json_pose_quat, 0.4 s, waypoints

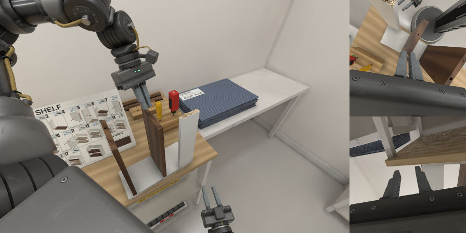R 415 59 -29, 75 66 -1, -66 75 0, 32. L 385 320 344, -4 -34 -94, -99 14 -1, 6. Base. Head 32 42. Camera 121 45 626, 63 40 -67, 54 -84 0
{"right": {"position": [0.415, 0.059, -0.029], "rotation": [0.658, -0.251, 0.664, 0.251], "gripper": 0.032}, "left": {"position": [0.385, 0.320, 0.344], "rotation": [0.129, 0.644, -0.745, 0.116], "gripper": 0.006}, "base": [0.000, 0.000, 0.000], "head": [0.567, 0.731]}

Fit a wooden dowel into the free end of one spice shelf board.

{"left": {"position": [0.384, 0.320, 0.329], "rotation": [0.128, 0.645, -0.745, 0.115], "gripper": 0.000}}
